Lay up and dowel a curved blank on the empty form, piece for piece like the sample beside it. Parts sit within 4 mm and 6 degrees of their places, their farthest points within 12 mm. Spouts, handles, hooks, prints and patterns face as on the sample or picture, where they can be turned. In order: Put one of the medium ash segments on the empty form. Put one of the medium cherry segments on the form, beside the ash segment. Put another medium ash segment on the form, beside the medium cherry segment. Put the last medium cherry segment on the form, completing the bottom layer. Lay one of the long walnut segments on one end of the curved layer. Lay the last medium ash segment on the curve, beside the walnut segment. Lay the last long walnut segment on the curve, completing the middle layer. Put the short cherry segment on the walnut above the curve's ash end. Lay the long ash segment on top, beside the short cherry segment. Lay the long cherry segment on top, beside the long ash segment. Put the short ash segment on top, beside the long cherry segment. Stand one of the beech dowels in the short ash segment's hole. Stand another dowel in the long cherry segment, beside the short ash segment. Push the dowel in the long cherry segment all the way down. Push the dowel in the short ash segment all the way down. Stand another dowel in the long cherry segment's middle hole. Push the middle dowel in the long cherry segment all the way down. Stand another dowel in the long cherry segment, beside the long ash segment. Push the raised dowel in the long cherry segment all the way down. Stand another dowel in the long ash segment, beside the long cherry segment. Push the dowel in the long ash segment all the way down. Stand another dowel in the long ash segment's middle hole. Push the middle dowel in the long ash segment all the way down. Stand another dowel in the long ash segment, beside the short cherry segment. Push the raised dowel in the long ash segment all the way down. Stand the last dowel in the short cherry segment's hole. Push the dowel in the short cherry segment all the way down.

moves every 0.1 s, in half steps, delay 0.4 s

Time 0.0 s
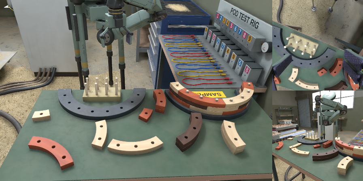C535 R481601486500600500589500545120e534575550

hold
B504501500
B513504500
B527509500
B540513500
B550517500
B557519500
B561520499
B560519499
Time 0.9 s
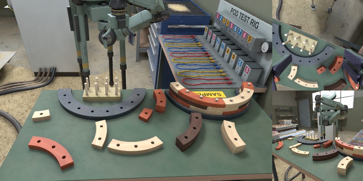C535 R487601479500600500589500545120e541575543

B556518500
B549516500
B540513500
B529510500
B515505500
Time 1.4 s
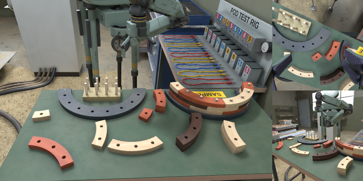C535 R510602456500600500589500545120e564575520

hold
hold
hold
hold
hold
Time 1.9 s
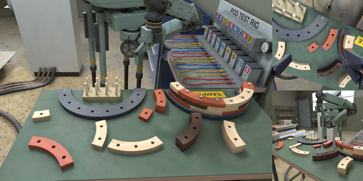C535 R520602446499600500589500545120e573575510

hold
R526512485500476500460
R556526467500450500460
R585538453500426500460
R600546444500412500460
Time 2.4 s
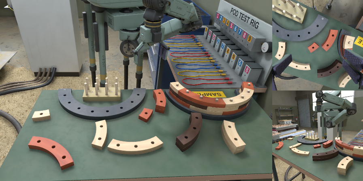C535 R519601447500600500589500545120e573575511

R609550438500404500460e508514503
R609550438500404498466e511522489
R607550439500404498500
R609552438500402498500
R611554436498402498500
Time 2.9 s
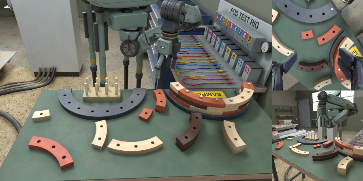C535 R541611435499600501543500590093e575577514

R609554436498404498500
R609556436500402496500
R605556439500406496500
R605556439498406498500
R603556439498408498500
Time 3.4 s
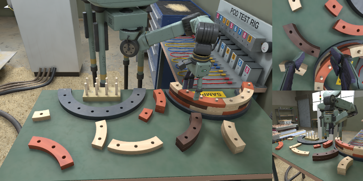C535 R569625419499600501459499591068e575581507

R598558442500412496500
R583556450500426496500
R562548462498444496500
R539538475498464498500
R519522488500482498500
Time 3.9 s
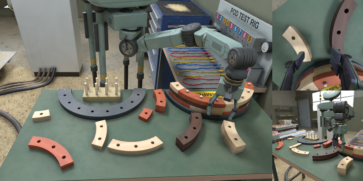C535 R596639403499600501405498531068e571591489

hold
hold
hold
hold
hold
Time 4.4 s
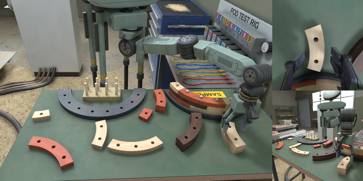C535 R606647398499600501400499502068e567598478

R502518500
R502536500498500500500
R502544500
R500532500500500500460
R498518500500500500460
R500508500500500500460
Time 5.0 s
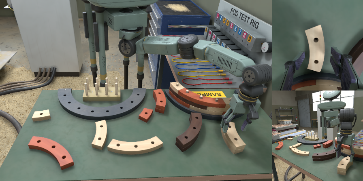C535 R606650398500600500400500502068e568599479

R502500500500500500460
R500498500500500500460
R498500500500500500460
R500500500500500500490
R500500500500500500490
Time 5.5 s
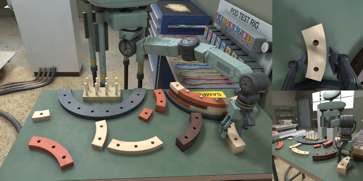C535 R606656398500600500400500502051e569601480

R500494500500500500490
R496466502500502500500
R491434505500510500500
R470408518500532500500
R446400533500556500500
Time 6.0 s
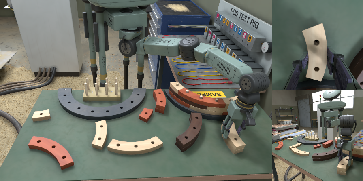C535 R606656398500600500400500502045e569601480

R423416548500578500500
R408438557500594502500
R405462560500600502500
R403476560502604502500
R403488560502602502500
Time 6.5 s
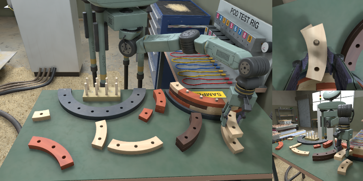C535 R598637403501600500405501530045e571588490

R401496560502604502500
R401502562502604502500
R403506560502600502500e513508539
R400512558502602502500
R402516558502600502500
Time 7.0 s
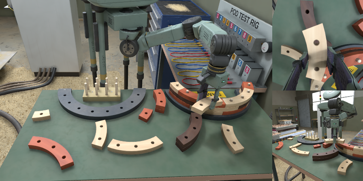C535 R573629418501600499464501593045e577583509

R403520560502602502500
R401522560502604502500
R401524560502604502500
R402528558502602502500
R400534558502604502500e507540475
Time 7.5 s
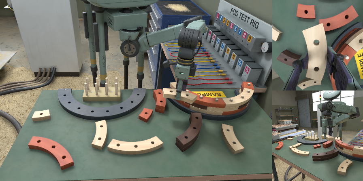C535 R548631433501600499551500586045e581588517

R400536558502602502500e500510480
R410538555502594502500e495502478
R421538548502582502500e498516468
R442538533502560502500
R462534523500538502500
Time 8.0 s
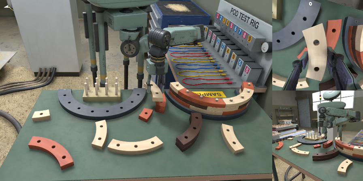C535 R523639449501600499599499511045e583595513

R481522512500518502500
R493508505500506502500
hold
hold
R500510496500500500500
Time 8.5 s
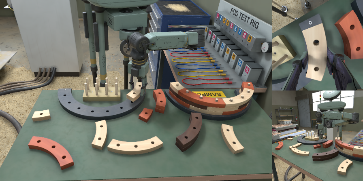C535 R507648458501600500590499457045e582600507

R498522496
R498526496
R498524498
R500518500
R500514500
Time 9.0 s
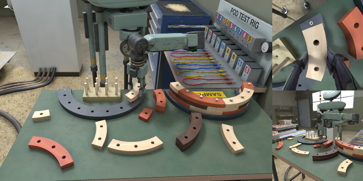C535 R507650458500600500590500455045e582601506

R500508500
R500502500500500500517
hold
hold
R500500500
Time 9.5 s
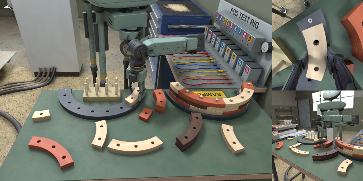C535 R506655458500600500590500455045e583603505

hold
hold
R500496500
R500476500
R502456500500494500500
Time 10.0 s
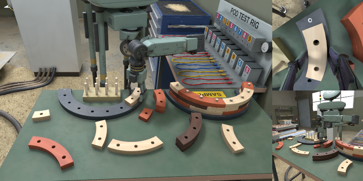C535 R506655458500600500590500455062e583603505

R510456499500470500500
R518468498500444500506
R524478497500420502500e497454543
R528482499500408502500
R530486498500400500500
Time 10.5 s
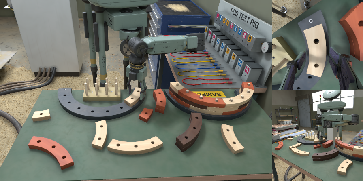C535 R507649458500600500591500458062e582599507

R530490498500400500500e498476536
R530492498500398500500e502490530
R532494498500400500500e500488530
R532494496500398500500e501496524
R532494496500396500500e501496524
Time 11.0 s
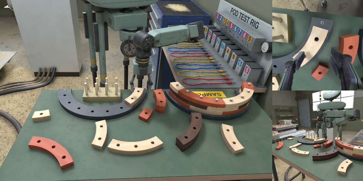C535 R513644457500600500594500535068e581589518

R530496496500400500500e502502520
R530498498500400500500e501498522
R530498498500396500500e504508518
R532500498500396500500e496492521
R530502498500400500500e500500518
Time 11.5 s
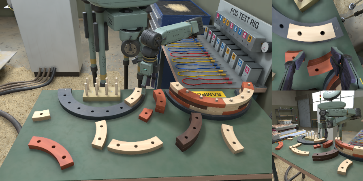C535 R522643456500600500530500596068e582588525

R530502498500398500500e498494520
R530502496500398500500e504510514
R530504496500400500500e500500516
R528508499500408500500e500500516
R526510499500416498500e503508512
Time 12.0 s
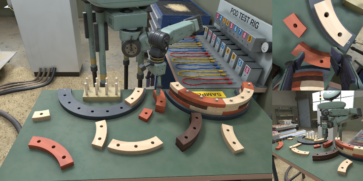C535 R529643456500600500442500581068e582588530

R520516498500436500500e503510508
R514518498500456500500e501504506
R508512499500476500500e498496504
hold
hold
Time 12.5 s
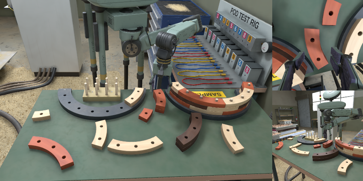C535 R537644455500600500401500512068e583589533

hold
hold
R498520502
R496540502
R498546502
R498536500500500500460
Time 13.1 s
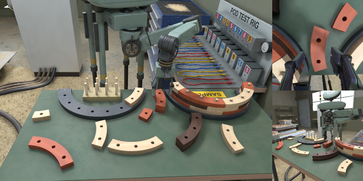C535 R538646455500600500400500497068e583589534

R500520500500500500460
R500508500500500500460
R500500500500500500460
R500500500500500500460
R500500500500500500460
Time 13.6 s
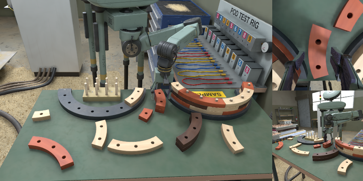C535 R538655455500600500400500497067e584592533

R500500500500500500490
R500500500500500500490
R498496500500502500490
R489476495500508500500
R475456491500522500500
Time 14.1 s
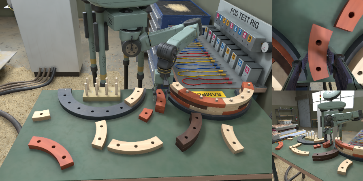C535 R538656455500600500400500497046e584592533

R445450478500550500500
R413454466500574500500
R390464457500588500500
R386474455500588500500
R386484457500584500500
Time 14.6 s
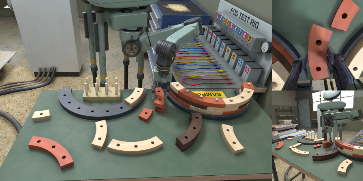C535 R534650454500600500400500508046e583590528

R382490456500580500500
R382498456500566500500
R388504457498550502500
R407512465498528502500
R428518474
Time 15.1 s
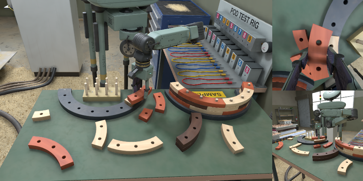C535 R506642443501600501434500575046e574589496

R458526485
R483530492
R500522498
hold
R502500500500500500500
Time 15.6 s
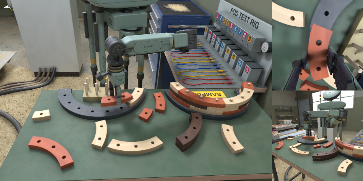C535 R481645434501600500460500592046e561589475

hold
R500502500
R502512502
R504522503
R504524503
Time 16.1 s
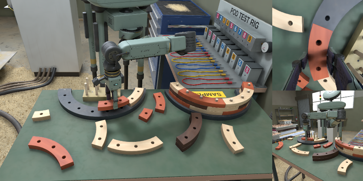C535 R481648434500600500460500592046e561590475

R504522503
R504516502
R502512502
hold
R500504500500500500516
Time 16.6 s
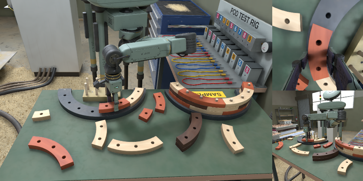C535 R481653434500600500460500592046e562592475

hold
hold
hold
hold
hold
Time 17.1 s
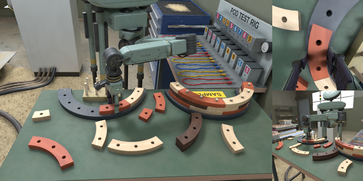C535 R482655435500600500460500592051e563593475

R500496500
R500476500
R506458499
R531458492500492500500
R560468483500484500505e528500535
R589478473500476500500
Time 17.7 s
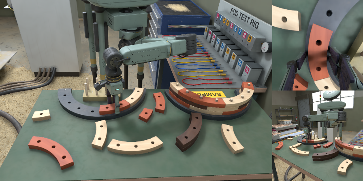C535 R482654435500600500460500592062e562592475

R613484464500470500500
R622488463500468500500
R623490465500468500500
R625492465500468498500
R622496463500468498500
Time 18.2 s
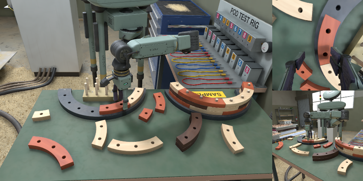C535 R496646430500600500448500586067e570592485

R622498463500466498500
R622498463500466498500
R622500463500468498500
R624502463500468498500
R624504463500468498500
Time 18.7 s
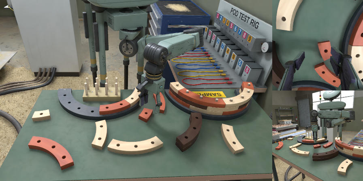C535 R528643421499600500426499567067e577593497

R624504463500466500500
R622506461498468498500
R624508461498468498500
R622512461500468498500
R618516461500468498500
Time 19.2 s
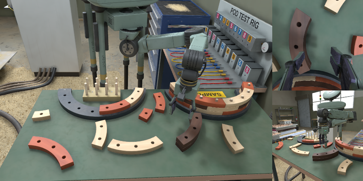C535 R561643411499600501409499542067e578595498

R609520465500470496500
R595524468498474496500
R568528476498482498500
R540530483500490498500
R519520490500494496500
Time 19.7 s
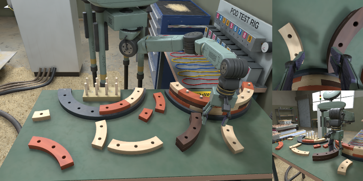C535 R593646402499600501401498514067e574599487

hold
hold
hold
hold
hold
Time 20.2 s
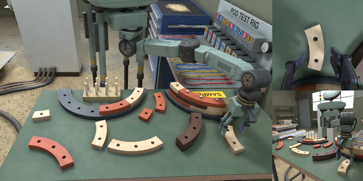C535 R606652398500600500400500501067e570603480

R500520500
R502540500500498500500
R502548500
R502536498500498500460
R500518500500498500460
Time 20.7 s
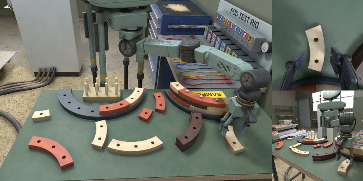C535 R606653398500600500400500502067e570604480

R500506500500500500460
R500502500500500500460
R500500500500500500460
R500500500500500502460
R500500500500500502490
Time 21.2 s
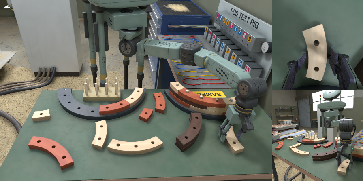C535 R606661398500600500400500500052e571607481

R500500498500500500490
R498496500500500500490
R490470501500498500500
R474442505500494500500
R439426513500486500500
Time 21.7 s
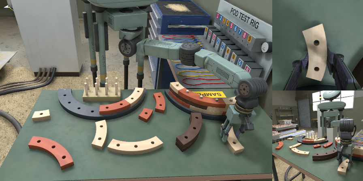C535 R606661398500600500400500500045e571607480

R408432521500478500500
R384446526500474500500
R375458529500472502500
R371470530500470502500
R369476530500470502500
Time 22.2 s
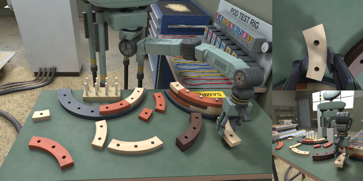C535 R595648400500600500400500491045e574599487

R368482528502470502500
R370486528502470502500
R368490528500470502500
R366492528500468502500e487482492
R366494528500468502500e489502477
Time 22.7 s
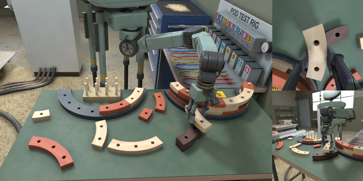C535 R562640408501600500406501466045e575591496

R370496526500470502500e486504469
R368498526500470502500e481500462
R366498528500470502500e476506453
R366502528500470502500e468498450
R368504528500470502500e461504440
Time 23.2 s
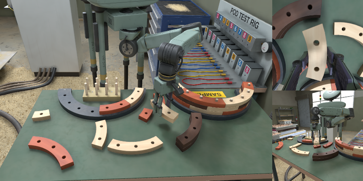C535 R528639415501600500419500441045e572587493

R366504528500470502500e454506435
R370506528500470502500e446498436
R370508528500470502500e439504431
R370508528500470502500e431510428
R370514528500470502500
